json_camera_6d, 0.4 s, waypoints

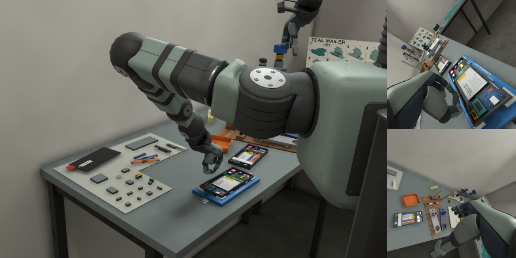R 278 -231 1161, -5 92 38, -9 -38 92, 81, tips 13 -10 103, 18 89 104, 3 90 105, -11 90 102. L 56 127 1186, -3 92 39, -60 30 -75, 6, tips 15 -25 91, 16 -49 92, 6 -37 56, -8 -35 50. Base. Camera 618, 5 -92 -38
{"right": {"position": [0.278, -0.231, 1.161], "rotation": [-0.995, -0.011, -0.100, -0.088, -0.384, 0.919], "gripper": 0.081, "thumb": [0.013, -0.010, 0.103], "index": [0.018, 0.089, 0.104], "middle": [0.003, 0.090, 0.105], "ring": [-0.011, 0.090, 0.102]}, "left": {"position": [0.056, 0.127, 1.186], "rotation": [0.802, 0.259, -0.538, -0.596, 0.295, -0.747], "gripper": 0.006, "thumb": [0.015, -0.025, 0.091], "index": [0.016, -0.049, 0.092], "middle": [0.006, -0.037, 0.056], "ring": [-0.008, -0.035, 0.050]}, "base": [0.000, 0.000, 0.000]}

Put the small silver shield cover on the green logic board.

{"right": {"position": [0.278, -0.231, 1.161], "rotation": [-0.995, -0.011, -0.100, -0.088, -0.383, 0.920], "gripper": 0.081, "thumb": [0.013, -0.010, 0.103], "index": [0.018, 0.089, 0.104], "middle": [0.003, 0.090, 0.105], "ring": [-0.011, 0.090, 0.102]}, "left": {"position": [0.140, 0.131, 1.213], "rotation": [0.808, 0.251, -0.532, -0.588, 0.312, -0.746], "gripper": 0.000, "thumb": [0.016, -0.029, 0.089], "index": [0.016, -0.045, 0.090], "middle": [0.006, -0.037, 0.056], "ring": [-0.008, -0.035, 0.050]}, "base": [0.000, 0.000, 0.000]}
